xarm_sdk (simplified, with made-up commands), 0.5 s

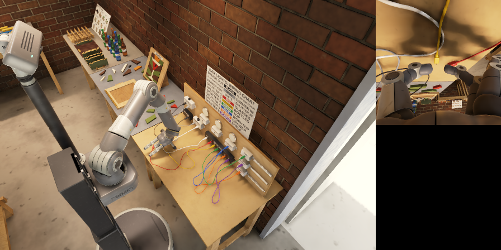R 469 296 876, -15 44 -89, -99 -14 10, 24, tips 0 -25 158, 30 122 160, 0 23 160, -30 123 159. Base. Camera 19 -713 2280, 38 56 -74, 83 -56 0
arm.set_servo_cartesian([469.3, 296.5, 875.9, 173.9, 26.8, -84.5])
arm.set_gripper_position(136)
arm.move_thumb(0.0, -25.0, 157.5)
arm.move_index(30.3, 121.8, 159.6)
arm.move_middle(0.0, 22.7, 160.5)
arm.move_ring(-30.3, 122.7, 158.8)
base.move(0.0, 0.0, 0.0)

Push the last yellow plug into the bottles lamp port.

arm.set_servo_cartesian([469.6, 297.5, 851.3, 173.9, 26.8, -85.1])
arm.set_gripper_position(137)
arm.move_thumb(0.0, -25.1, 157.4)
arm.move_index(30.3, 125.7, 155.7)
arm.move_middle(0.0, 23.1, 160.5)
arm.move_ring(-30.3, 124.8, 156.9)
base.move(0.1, 0.0, 0.0)
